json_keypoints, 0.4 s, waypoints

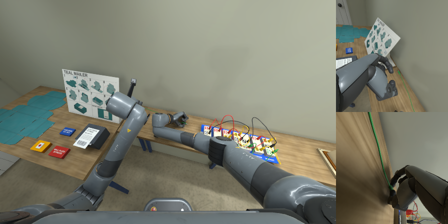R 580 -120 6, -20 -70 -68, 87 -44 21, 0, tips 17 36 107, 25 57 109, 6 44 68, -13 40 60. L 559 163 228, 59 -41 -70, -43 -89 16, 9, tips 17 -29 107, 26 -64 109, 6 -44 75, -13 -40 67. Base. Head 0 48. Camera 129 0 623, 67 0 -74, 0 -100 0
{"right": {"points": [603.3, -36.0, 88.2, 571.1, -116.1, 4.2, 588.5, -124.9, 8.4], "thumb": [16.6, 35.7, 107.1], "index": [24.9, 57.2, 108.5], "middle": [5.6, 44.0, 67.9], "ring": [-13.2, 40.1, 59.9]}, "left": {"points": [488.3, 212.0, 311.4, 552.3, 149.7, 230.0, 564.8, 175.4, 225.3], "thumb": [17.0, -28.6, 107.4], "index": [25.6, -64.4, 108.6], "middle": [5.6, -43.9, 75.0], "ring": [-13.1, -40.1, 66.7]}, "base": [0.0, 0.0, 0.000], "head": [-0.001, 0.836]}

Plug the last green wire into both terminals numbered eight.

{"right": {"points": [603.2, -35.9, 91.4, 568.2, -114.9, 7.2, 589.8, -125.9, 12.2], "thumb": [16.5, 30.8, 107.2], "index": [25.0, 62.2, 108.7], "middle": [5.6, 44.0, 70.1], "ring": [-13.2, 40.1, 62.0]}, "left": {"points": [488.3, 211.9, 311.5, 552.2, 149.6, 230.1, 564.8, 175.4, 225.4], "thumb": [17.0, -27.8, 107.5], "index": [25.5, -64.5, 108.6], "middle": [5.6, -43.9, 75.1], "ring": [-13.3, -39.9, 66.5]}}
